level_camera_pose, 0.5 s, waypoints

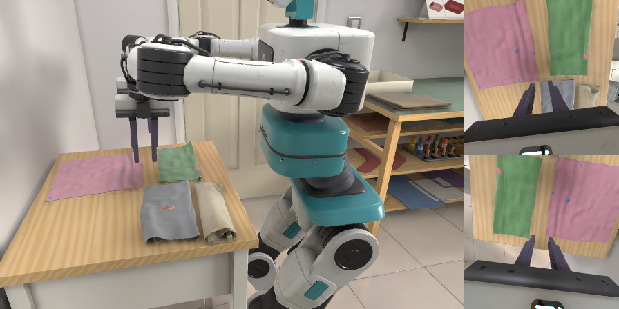R -289 381 1038, -2 100 -1, -97 -2 -26, 34. L -230 381 824, -5 100 -1, 96 5 27, 34. Base. Camera 1270, 0 41 91, 100 0 0
R428595510498600499403498474034 L442595456495600499596505527034 B500500500

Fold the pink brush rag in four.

R401594501500600500404500471038 L417593448500600500595500530038
